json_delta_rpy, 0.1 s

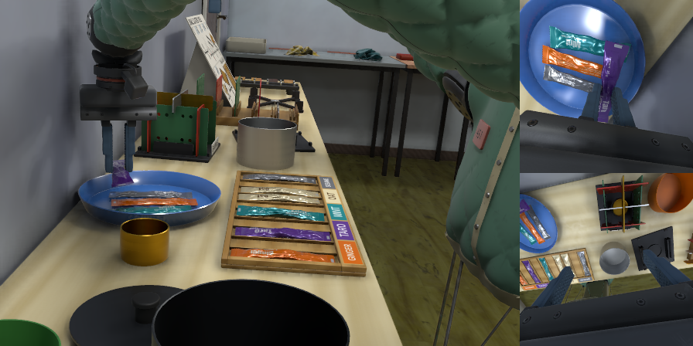R 613 -293 310, 0 0 -100, 0 -100 0, 110. L 744 5 68, -1 0 -100, 97 25 -1, 19. Camera 579 915 328, -6 -96 -28, -100 4 6

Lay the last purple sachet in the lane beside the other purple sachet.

{"left": {"position": {"x": 0.5, "y": 0.1, "z": 0.8}, "grip": 0.16}}
